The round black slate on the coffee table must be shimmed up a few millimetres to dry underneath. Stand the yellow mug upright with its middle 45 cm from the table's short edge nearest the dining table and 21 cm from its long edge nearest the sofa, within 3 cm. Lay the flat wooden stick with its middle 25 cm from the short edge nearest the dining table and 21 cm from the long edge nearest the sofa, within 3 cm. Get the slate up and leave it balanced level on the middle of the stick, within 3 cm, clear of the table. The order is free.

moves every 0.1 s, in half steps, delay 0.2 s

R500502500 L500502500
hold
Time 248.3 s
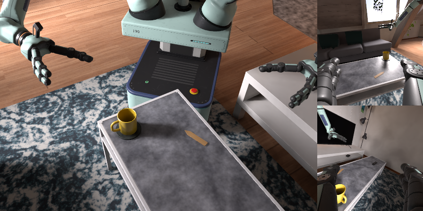C547 R427650434582514445449475418152t500408677i515590678m485590678e403585533 L607670438406516469469504595152t500592677i515409678m485409678e650586504

hold
hold
R498504499 L498502499
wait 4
L496502500
Rt500504500i500497500m500497500 L476506498502498496500t500496500i500504500m500504500
Rt500507500i500493500m500493500 L453510495504496493500t500493500i500508500m500508500
Rt500510500i500490500m500490500 L424516493507494488500t500490500i500510500m500510500
Rt500510500i500490500m500490500 L404520493510492485500t500490500i500510500m500510500
Rt500509499i500490499m500490499 L393522497511492483500t500491500i500510500m500510500
Rt500507499i500490499m500490499 L389522499511490483500t500493500i500510500m500510500
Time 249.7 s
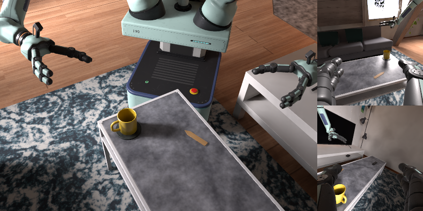C547 R427650434582514445449475418141t500417677i515581679m485581679e403585533 L595673437408523467466503594141t500583677i515419678m485419678e644580503

Rt500506500i500490500m500490500 L389524504512490482500t500494500i500509500m500509500
Rt500506500i500490500m500490500 L389522508510490481500t500494500i500504500m500504500
Rt500507500i500489500m500489500 L390524511510492481500i500499500m500499500
Rt500508500i500488500m500488500 L391524512510492482500t500499500i500505500m500505500
Rt500508500i500488500m500488500 L397522515511492483500t500503500i500501500m500501500
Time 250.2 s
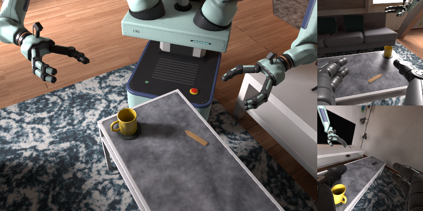C547 R427650434582514445449475418113t500429677i515565678m485565678e403585533 L566678438416539462459499591117t500571677i515431678m485431678e631571500

Rt500508500i500489500m500489500 L403520516510490485500t500500499i500502500m500502500
Rt500508500i500489497m500489497 L412518516509492484500t500498500i500501500m500501500
Rt500509500i500489492m500489492 L417518514508492486500t500489501i500508501m500508501
Rt500509500i500489487m500489487 L420518514509492487500t500498500i500500499m500500499
Rt500509500i500490485m500490485 L422518514509494487500i500498499m500498499
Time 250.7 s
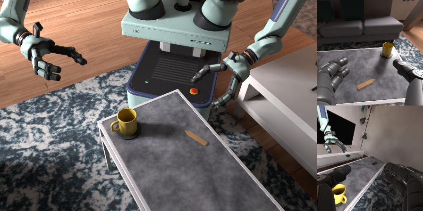C547 R427650434582514445449475418083t500441677i515547676m485547676e403585533 L541684442425554461452498588114t500570677i515434678m485434678e618567495

Rt500510495i500490490m500490490 L423518515508494489500t500503499
Rt500511490i500496495m500496495 L424516514507492488500
Rt500511486i500496499m500496499 L426518515507492488500
Rt500510487i500497500m500497500 L426516515507494488500
Rt500509492 L426518515507494488500e411486500
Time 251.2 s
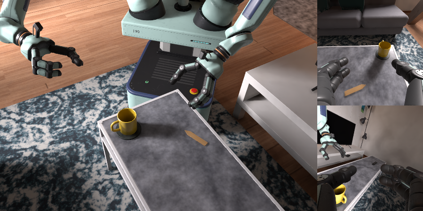C547 R427650434582514445449475418052t500458670i515532660m485532660e403585533 L521689446434564461447497585112t500568677i515433678m485433678e598564489

Rt500502502i500497499m500497499 L424516514507492488500
Rt500495504i500499500m500499500 L423516513508492489500
Rt500498498 L425516512508494489500
Rt500503495 L439516508507494488500
Rt500505496 L451516506506494489500
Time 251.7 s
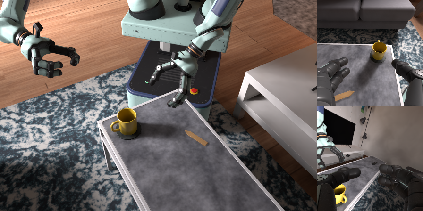C547 R426650434582514445449475418043t500463663i515529660m485529660e403585533 L501693450443573462442497581112t500568677i515433678m485433678e573562489

L460514503505494491500
R500502500t500502500 L461514504505494491500
L460514503506496489500
L450530496507494488500
L440552486508492486500
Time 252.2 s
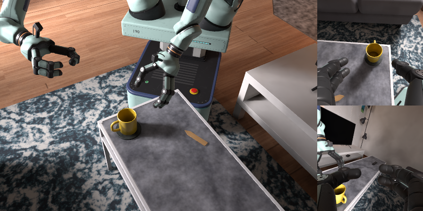C547 R427650434582514445449475418038t500468658i515529660m485529660e403585533 L489696451452580464438498578112t500568677i515433678m485433678e551561498

L447556485508494486500
L466544486506494489500
L487524491503496495500
L495512497
hold
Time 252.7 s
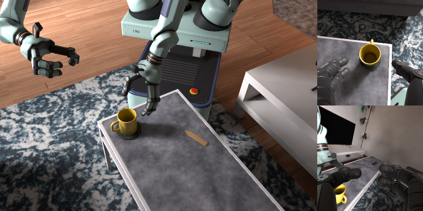C547 R427650434582514445449475418038t500469659i515529660m485529660e403585533 L478707448462587467434500575112t500568677i515433678m485433678e532569500

L500502500
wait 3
R500504500
L501504498
hold
hold
